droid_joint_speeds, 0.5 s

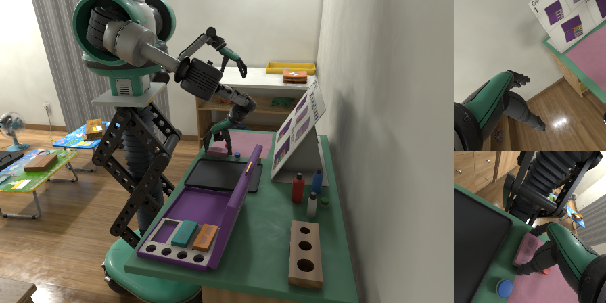R joints 67 15 -106 78 107 -77 -107, 293 -11 821, -2 -8 -100, -97 23 0, 83, tips 15 0 126, 23 98 126, 7 98 125, -10 40 64, -21 39 58. L joints -15 25 42 129 52 -93 -20, 329 420 1024, 0 1 -100, -98 18 1, 96, tips 15 12 123, 21 -106 124, 4 -106 125, -13 -107 122, -28 -104 102. Torso joints 368. Base. Camera 399 -1101 1358, -6 89 -45, 100 6 -2

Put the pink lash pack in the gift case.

[0.11, 0.14, 0.00, 0.23, 0.05, 0.00, 0.11, 0.31, 0.002, 0.006, -0.002, 0.001, -0.007, -0.001, 0.000, -0.007, 0.000, 0.000, 0.001, -0.009, -0.001, 0.002, -0.007, 0.00, 0.00, 0.00, 0.00, 0.00, 0.00, 0.00, 0.00, 0.000, 0.000, 0.000, 0.000, 0.000, 0.000, 0.000, 0.000, 0.000, 0.000, 0.000, 0.000, 0.000, 0.000, 0.000, 0.002, 0.000, 0.000, 0.000]
